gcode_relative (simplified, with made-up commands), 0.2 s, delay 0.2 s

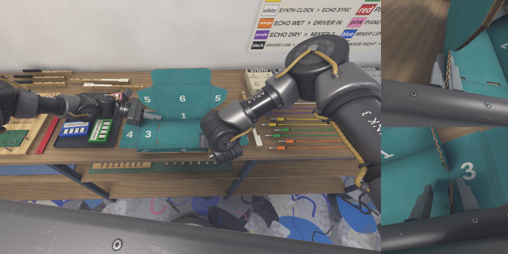R 487 -25 29, 66 16 -74, 13 -99 -10, 41. L 555 197 35, 13 -93 -33, -99 -14 -1, 3. Base. Head 7 55. Camera 121 10 600, 57 7 -82, 12 -99 0

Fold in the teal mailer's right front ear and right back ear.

T1 G91 G1 X13.9 Y-0.1 Z1.0 A-2.3 B0.9 C0.1 S33.6
T2 G91 G1 X0.0 Y0.0 Z0.0 A0.0 B0.0 C0.0 S0.4
